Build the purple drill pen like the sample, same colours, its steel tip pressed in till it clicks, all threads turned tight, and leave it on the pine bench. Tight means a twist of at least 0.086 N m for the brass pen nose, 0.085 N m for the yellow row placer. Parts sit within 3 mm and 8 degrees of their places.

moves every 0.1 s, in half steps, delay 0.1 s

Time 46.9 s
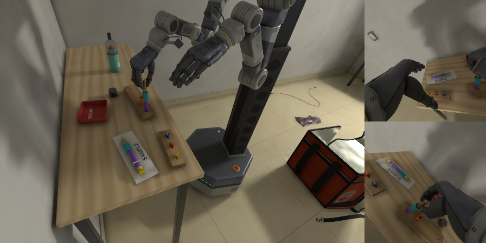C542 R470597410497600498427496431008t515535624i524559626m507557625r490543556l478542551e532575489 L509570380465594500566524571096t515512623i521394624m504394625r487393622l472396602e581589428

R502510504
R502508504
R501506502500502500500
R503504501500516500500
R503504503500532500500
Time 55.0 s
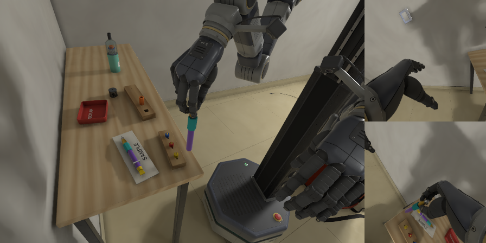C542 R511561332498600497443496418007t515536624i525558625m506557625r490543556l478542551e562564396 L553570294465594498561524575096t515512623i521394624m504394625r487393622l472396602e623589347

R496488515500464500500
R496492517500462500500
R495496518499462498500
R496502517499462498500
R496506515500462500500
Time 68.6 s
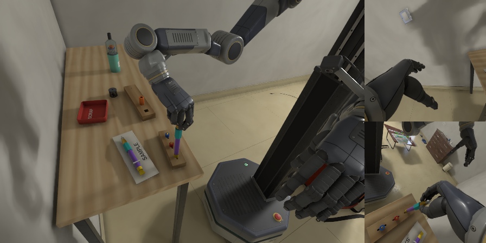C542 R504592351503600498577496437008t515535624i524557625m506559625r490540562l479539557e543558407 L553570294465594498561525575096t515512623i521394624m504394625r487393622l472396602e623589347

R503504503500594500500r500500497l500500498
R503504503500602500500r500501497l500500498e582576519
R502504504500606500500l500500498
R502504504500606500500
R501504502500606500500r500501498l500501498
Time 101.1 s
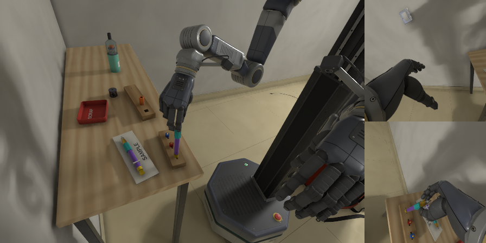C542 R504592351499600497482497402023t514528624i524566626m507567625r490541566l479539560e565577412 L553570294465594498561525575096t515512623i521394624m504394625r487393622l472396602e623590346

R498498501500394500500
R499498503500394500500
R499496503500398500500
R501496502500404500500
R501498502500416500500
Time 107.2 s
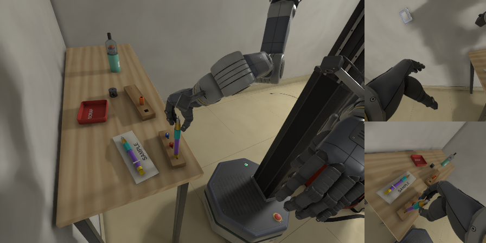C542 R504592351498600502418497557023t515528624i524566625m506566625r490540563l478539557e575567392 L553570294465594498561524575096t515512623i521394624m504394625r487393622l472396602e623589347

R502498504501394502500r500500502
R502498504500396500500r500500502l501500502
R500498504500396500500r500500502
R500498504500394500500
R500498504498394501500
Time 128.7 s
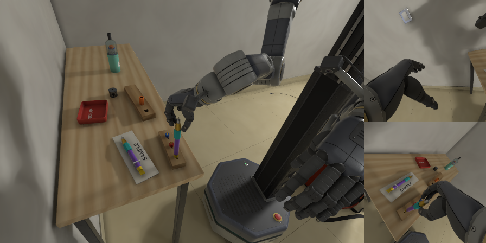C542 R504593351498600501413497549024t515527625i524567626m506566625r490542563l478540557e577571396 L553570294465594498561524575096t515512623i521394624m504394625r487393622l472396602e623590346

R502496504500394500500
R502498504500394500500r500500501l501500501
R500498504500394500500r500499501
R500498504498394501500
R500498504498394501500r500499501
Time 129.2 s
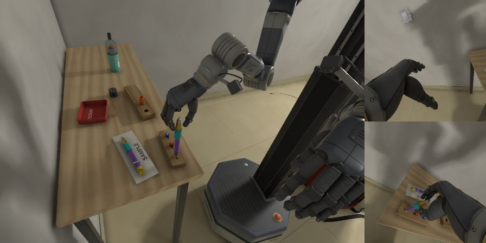C542 R504593351497600499408497462024t515527625i524567626m507566625r490541565l479539559e578581410 L553570294465594498561524575096t515512623i521394624m504394625r487393622l472396602e623590346

R499500503500394500500
R499500503500394500500
R499498503499394498500e434466483
R499496503499394498500
R498496501499394498500
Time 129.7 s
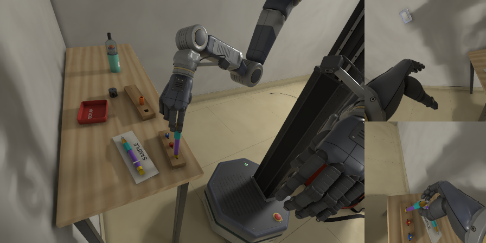C542 R504593351499600497482497402024t515527625i524567626m507566625r490540566l479540559e565578412 L553570294465594498561525575096t515512623i521394624m504394625r487393622l472396602e623590346

R499498503500394500500
R499498503500398500500
R499498503500404500500
R501498502500416500500
R503498501500430500500
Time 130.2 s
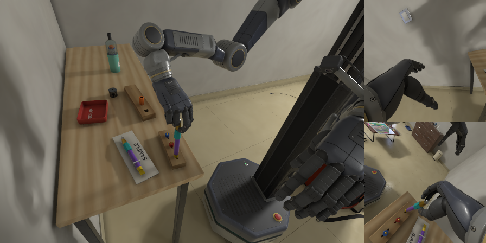C542 R503592351502600498577497436024t515527625i524567626m507566625r490540566l479540559e540554405 L553570294465594498561525575096t515512623i521394624m504394625r487393622l472396602e623589347

R503498503500452500500
hold
R503500503500496500500
hold
hold
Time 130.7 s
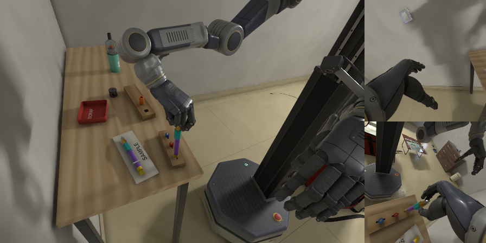C542 R504592351503600499592497460024t515527625i524567626m507566625r490540566l479540559e537545403 L553570294465594498561524575096t515512623i521394624m504394625r487393622l472396602e623589347

R503502503t500507500i500494500m500495500
hold
R503500501t500507500i500493500m500495500
R503500501t500506500i500493500m500495500
Rt500501500i500494500m500499500
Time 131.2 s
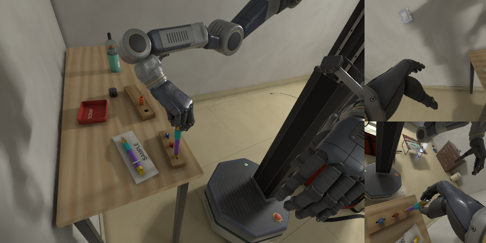C542 R504593351503600499592497460012t515534625i524560626m507561626r490540566l479540559e537545403 L553570294465594498561524575096t515512623i521394624m504394625r487393622l472396602e623589347

Rt500504499i499498499m500499499
R503502503500506500500t501510496i499497498m499496498r500500499
R502504504498512501500t501516494i498495497m499494497r500500497l500500497
R502502504498520501500t501514496i499494498
R502502504500526500500t501514496i499492498m500493497r500500497l501500497
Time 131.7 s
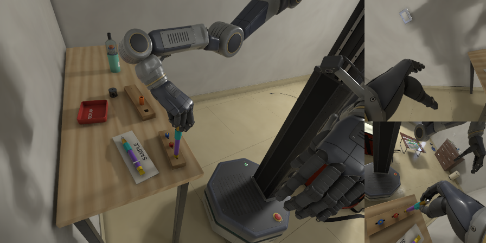C542 R504593351503600498589497454008t515536624i524558625m506561625r490540564l479540558e538550404 L553570294465594498561524575096t515512623i521394624m504394625r487393622l472396602e623589347

R503504503500528500500t502515495i499492497m500492497r500500497l501501498
R503504503500534500500t503516494i498492497l501501498
R503504501500556500500r500500497l500500498
R503504501500582500500t504516495m500491497l500500498e562574517
R503504503500596500500r500501497l500500498
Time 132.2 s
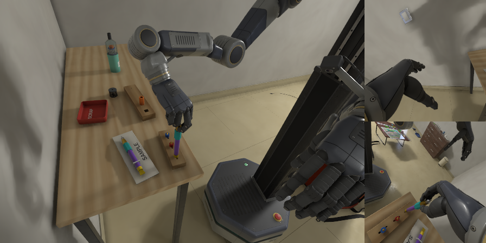C542 R504593351502600497564497423007t513536624i524557625m506561625r490540560l479540554e548564408 L553570294465594498561524575096t515512623i521394624m504394625r487393622l472396602e623589347

R504504505500602500500
R504504505499606498500t505516494r500501498l500501498
R502504504499606498500
R501504502500606500500
R503504501500606500500m499491496r500501499l500501499e569530507
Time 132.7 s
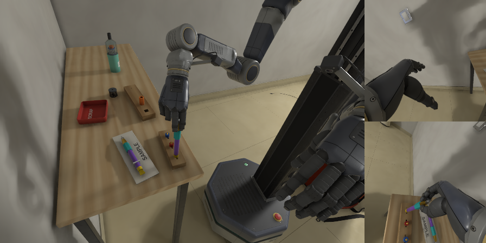C542 R504593351499600497472497404007t514536624i524557625m506560625r490541557l478541551e569579414 L553570294465594498561524575096t515512623i521394624m504394625r487393622l472396602e623589347

R504504500500606500500
R504504500500606500500
R503504501500606500500r499502499
R503504501502606499500
R502504499503606501500
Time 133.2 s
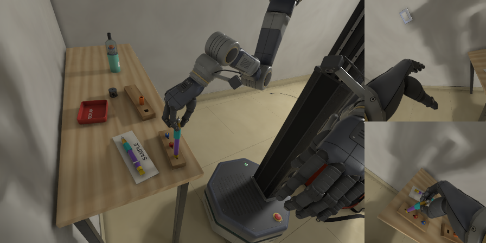C542 R504593351497600498405497470007t514536624i524557625m506560625r490543556l478542551e578580408 L553570294465594498561525575096t515512623i521394624m504394625r487393622l472396602e623590346

R502504499503606501500
R501504502502606499500
R501504502500606500500
R503504501500602500500
R501504502502598499500
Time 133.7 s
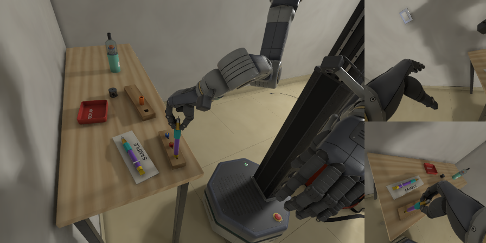C542 R504594351497600501423497563007t514536624i524557625m506560625r489543556l478542551e574564390 L553570294465594498561525575096t515512623i521394624m504394625r487393622l472396602e623590346

R501504502502588499500
R502504504502572499500
R502502506499546498500
R504502505
R503502503500504500500
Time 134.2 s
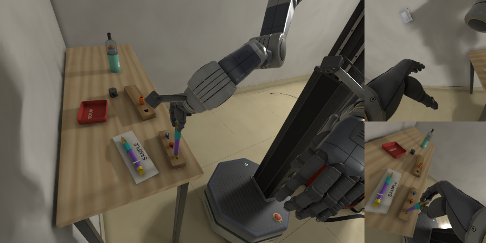C542 R504593351499600503475497597007t514536624i524557625m506560625r489543556l478542551e563546382 L553570294465594498561524575096t515512623i521394624m504394625r487393622l472396602e623590346

hold
hold
Rt504515496m500492497
Rt502507498i499497499m500496499
R502500504t500500499i500501500m500501500
R502498504t500499500i500502500m500502500
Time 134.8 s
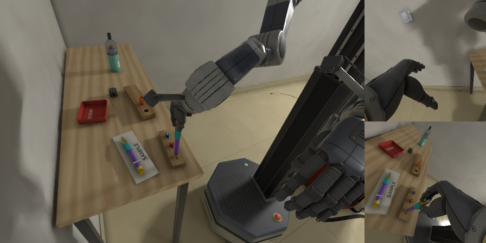C542 R504593351498600504475496597008t514536624i524557625m506560625r489543556l478542551e563545381 L553570294465594498561524575096t515512623i521394624m504394625r487393622l472396602e623590346

R503498501499498498500t500498500i500503500m500503500
R503496501500488500500t500497500i500504500m500504500
R503494503500476500500t501493500i500507500m500506500r500498502l501499502
R503496503500472500500t501494500m500504500r500499504l500499503
R502496504500466500500m500501500r500498507l501497506
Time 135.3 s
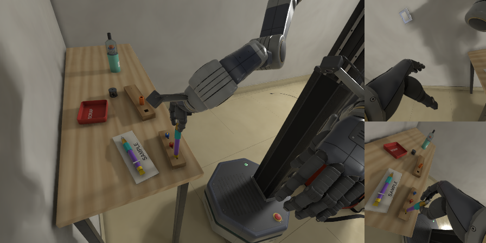C542 R504593351499600503467496594017t514531624i524563625m506565625r489543556l478542551e565549382 L553570294465594498561524575096t515512623i521394624m504394625r487393622l472396602e623590346

R502498504500442500500l500499503
R502500504500418500500r500500504e550582546
R504500505500404500500r500500502l501499503
R504498505500398500500r500500502
R502498504500394500500m501500500r500500502
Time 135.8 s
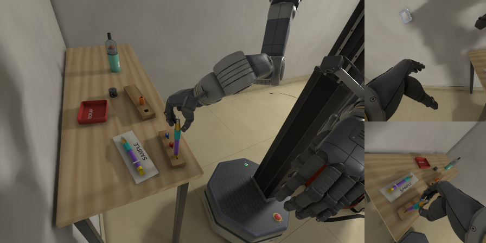C542 R504593351498600502418497557024t515527624i524566625m506566625r490541563l478540556e576567392 L553570294465594498561524575096t515512623i521394624m504394625r487393622l472396602e623589346

R500496504499394503500r500500502l500500502
R500498504499394503500r500499501
R502498504500394500500
R502498504500394500500
R500498504500394500500
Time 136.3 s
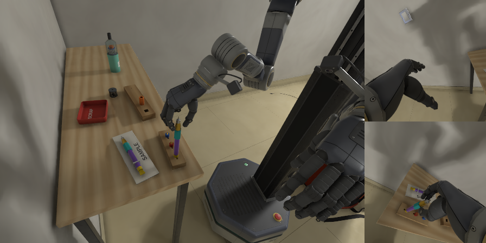C542 R504593351497600499408497462024t515527624i524566625m507566625r490540566l478539560e578581410 L553570294465594498561524575096t515512623i521394624m504394625r487393622l472396602e623589346

R497498503500394500500
R497498503499394498500e445478489
R499498503499394498500
R500498500499394498500
R499498503500394500500
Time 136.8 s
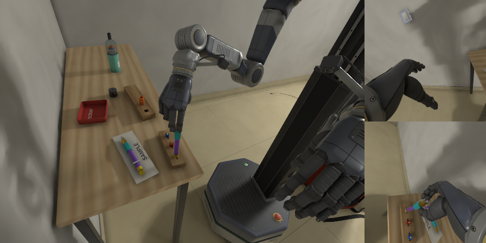C542 R504593351499600497482497402024t515527624i524566625m507566625r490540566l478539560e565577411 L553570294465594498561524575096t515512623i521394624m504394625r487393622l472396602e623590346

R499498503500394500500
R499498503500398500500
R501496502499404498500
R501496502499416498500
R501498502500430500500
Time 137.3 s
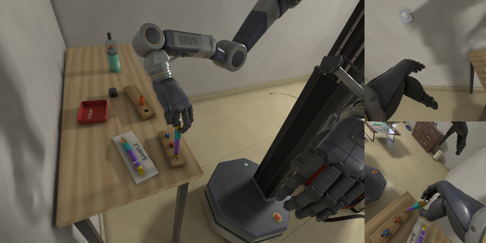C542 R504593351503600498577497436024t515527624i524566625m507566625r490540566l478539560e540553405 L553570294465594498561525575096t515512623i521394624m504394625r487393622l472396602e623590346

R503500503498452501500
R503500503498478501500
hold
hold
hold
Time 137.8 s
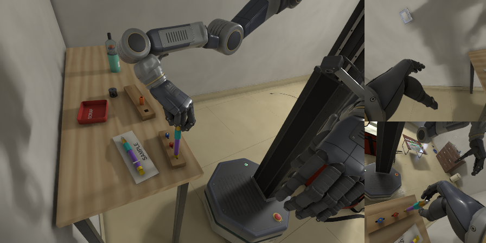C542 R503593351503600498592496461024t515527624i524566625m507566625r490540566l478539560e537545403 L553570294465594498561525575096t515512623i521394624m504394625r487393622l472396602e623590347

hold
R503500501t500504500i500496500m500496500
Rt500505500i500495500m500495500
R503500501i500495500m500495500
Rt500504500i500495500m500495500
Rt500504500i500495500m500495500
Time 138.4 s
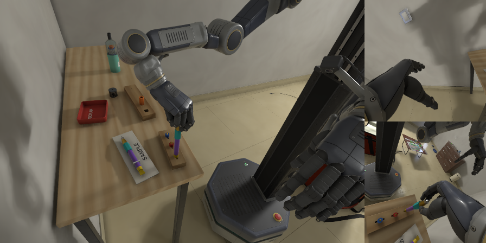C542 R504593351503600498592496460013t515532624i524561625m507561625r490540566l478539560e537545403 L553570294465594498561524575096t515512623i521394624m504394625r487393622l472396602e623590346

R503500503500502500500t500504500i500495500m500495500
R503502503500506500500t500501500i499499500m500499500
R502502504500512500500t501507498i499497499m499498499l501500499
R502502504500520500500t501513496i498495498m499495497r500500497l501500497
R502504504500526500500t502517494i499492497m499493496
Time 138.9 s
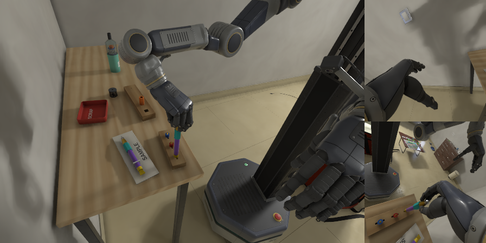C542 R503593351503600498589497454010t515533625i524559626m506558626r490540566l479539559e537547403 L553570294465594498561525575096t515512623i521394624m504394625r487393622l472396602e623590346

R503504503500528500500t502515495r500500497
R503504503500534500500t503515495i498491497m500493497r500500497l501501497
R503504503500556500500
R503504503500582500500r500500497e562578517
R504504505500596500500r500501497l500500498
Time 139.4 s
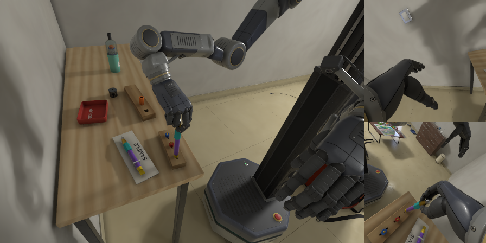C542 R504594351502600497557497418007t514535624i524558625m506557625r490540561l479540555e548564408 L553570294465594498561524575096t515512623i521394624m504394625r487393622l472396602e623590346

R504504505500604500500
R503504503500606500500t504515495r500501497l500500498
R503504503500606500500
R503504503500606500500
R503504501500606500500r500501499l500501499e568528510
